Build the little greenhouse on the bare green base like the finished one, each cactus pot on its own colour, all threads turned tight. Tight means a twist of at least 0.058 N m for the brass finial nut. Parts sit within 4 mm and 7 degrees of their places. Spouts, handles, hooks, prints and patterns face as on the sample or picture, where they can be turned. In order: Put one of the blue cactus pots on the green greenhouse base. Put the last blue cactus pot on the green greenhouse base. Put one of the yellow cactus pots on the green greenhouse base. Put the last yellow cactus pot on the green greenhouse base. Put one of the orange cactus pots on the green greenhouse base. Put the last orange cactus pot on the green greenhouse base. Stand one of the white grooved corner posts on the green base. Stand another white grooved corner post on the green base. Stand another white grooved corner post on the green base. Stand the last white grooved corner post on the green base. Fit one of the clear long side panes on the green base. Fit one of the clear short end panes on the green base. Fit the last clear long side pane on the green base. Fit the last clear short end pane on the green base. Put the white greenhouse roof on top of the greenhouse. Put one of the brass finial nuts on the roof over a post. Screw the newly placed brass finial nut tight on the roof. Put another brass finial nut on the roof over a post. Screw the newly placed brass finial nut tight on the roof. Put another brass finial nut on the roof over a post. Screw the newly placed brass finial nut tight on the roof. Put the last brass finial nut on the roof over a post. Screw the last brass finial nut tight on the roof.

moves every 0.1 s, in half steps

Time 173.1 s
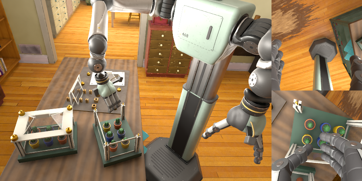C537 R484659422524597495561481423014t500483645i523515646m500514646r477515647e468559494 L584617341501600501409501541126t500576645i523426647m500426647r477426647e655531356

R441502590500478500500e486482560
R442502591500478500500e491486553
R442504591500478500500
R441506590500478500500
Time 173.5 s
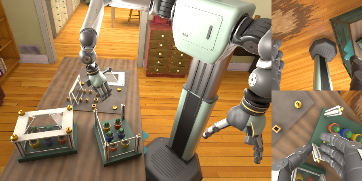C537 R471660441524597499573481434014t500483645i523515646m500514646r477515647e465555508 L584617341501600501409501541126t500576645i523426647m500426647r477426647e655530356

R442506589500480500500
R441506590501478502500e497510545
R441508590501478502500
R442510589502478499500
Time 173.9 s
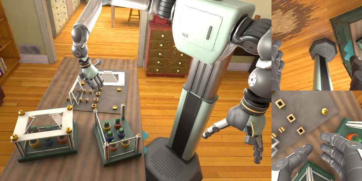C537 R458662461524597503583481447014t500483645i523515646m500514646r477515647e465556520 L584617341501600501409501541126t500576645i523426647m500426647r477426647e655531356

R442508589500478500500
R442510589501478502500
R442510589501478502500e501512527
R442510589500478500500
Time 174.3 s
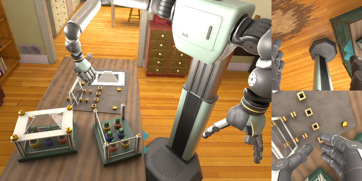C537 R443665482523597507591481463014t500483645i523515646m500514646r477515647e465557529 L584617341501600501409501541126t500576645i523426647m500426647r477426647e655531356

R444514590500478500500
R442514589501478502500
R444514587501478502500
R448514582500480500500e500522503
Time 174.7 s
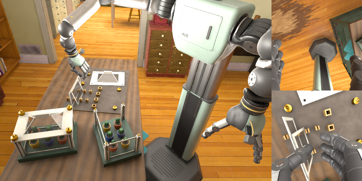C537 R430668501521597511596481478014t500483645i523515646m500514646r477515647e465559533 L584617342501600501409501541126t500576645i523426647m500426647r477426647e655531356

R453514576500482500500e498524501
R460514565501482502500e496522498
R467514552501486502500e495522491
R477514539501490502500
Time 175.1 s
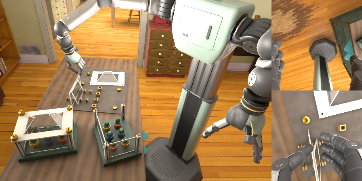C537 R422671513520597513598481488014t500483645i523515646m500514646r477515647e465564534 L584617342501600501409501541126t500576645i523426647m500426647r477426647e655531356

R487514523501494502500
R497512510
R502506503500498500500
hold
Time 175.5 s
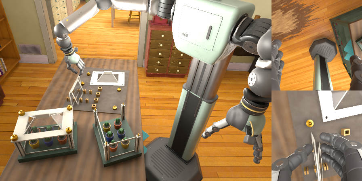C537 R420674517520597514598481492014t500483645i523515646m500514646r477515647e465566533 L584617341501600501409501541126t500576645i523426647m500426647r477426647e655531356

R503498500
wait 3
R504498499
R505498496
hold
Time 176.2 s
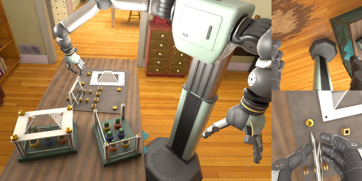C537 R420674516520597515598482491014t500483645i523515646m500514646r477515647e465566532 L584617342501600501409501541126t500576645i523426647m500426647r477426647e655531356

hold
hold
R504508502
R505518503
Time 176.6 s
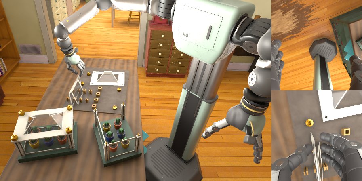C537 R421675516520597515598481491014t500483645i523515646m500514646r477515647e465566532 L584617342501600501409501541126t500576645i523426647m500426647r477426647e655531356

R502526503e500528490
R501528502e500530487
R504524502e500522487
R504512499
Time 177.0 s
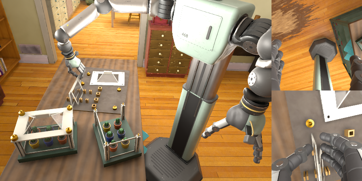C537 R421681516520597515598481491014t500483645i523515646m500514646r477515647e465571531 L584616341501600500409501541126t500576645i523426647m500426647r477426647e655531356

R506506501
R503500500
hold
Rt500501500m500499500r500498499
Rt500504500i500496500m500496500r500494499
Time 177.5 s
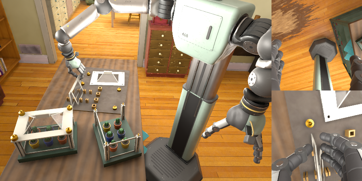C537 R421682516520597515598481491013t500483645i523515646m500514646r477514647e465572531 L584617342501600501409501541126t500576645i523426647m500426647r477426647e655531356

Rr500495500
Rt500504500m500496500r500496500
Rt500504500i500496500m500496500r500496500
Rt500504500i500496500m500496500r500495500
